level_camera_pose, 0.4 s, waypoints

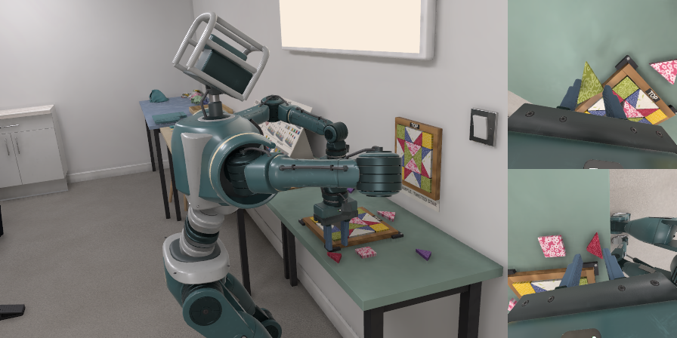R 182 584 1163, 0 100 1, -92 1 -39, 39. L 240 557 1487, 0 100 1, 71 1 -71, 41. Base. Camera 628, -2 29 96, 100 8 0
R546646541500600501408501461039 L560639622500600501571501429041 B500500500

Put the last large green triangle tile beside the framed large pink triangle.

R545647540500600500408500461039 L560643597500600500537500407033
